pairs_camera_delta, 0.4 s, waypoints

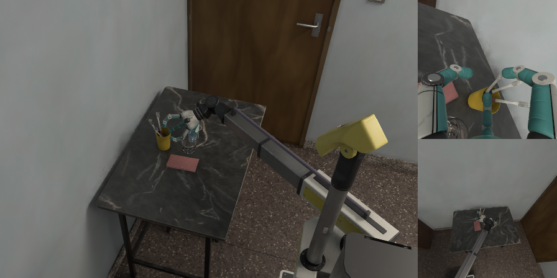R -187 -32 1984, -86 50 11, -41 -79 46, 58, tips 0 -37 139, 32 18 139, -32 18 139. Camera 1533, 3 -72 -70

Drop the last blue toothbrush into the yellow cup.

position x=+66 y=+39 z=-42 rotation rx=-2.8 ry=-1.0 rz=-1.3 grip=+15 thumb thumb_x=+0 thumb_y=-7 thumb_z=+7 index index_x=+7 index_y=+4 index_z=+8 middle middle_x=-7 middle_y=+4 middle_z=+8
